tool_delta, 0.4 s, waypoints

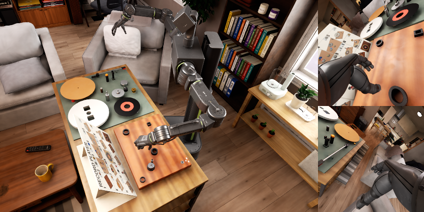R -265 838 1576, 0 100 0, -92 0 -38, 81, tips 13 -10 103, 18 89 104, 3 90 105, -11 90 102, -24 88 86. L -20 968 611, 2 100 -1, 95 -2 -32, 46, tips 12 -10 104, 20 -68 106, 6 -69 105, -9 -34 55, -18 -33 50. Base. Camera 1067, 4 73 69, 100 -6 0

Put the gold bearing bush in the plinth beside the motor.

R500500500500500500500 L638393508501501509501t500501500i500500500m500500500l501500500 B500500500
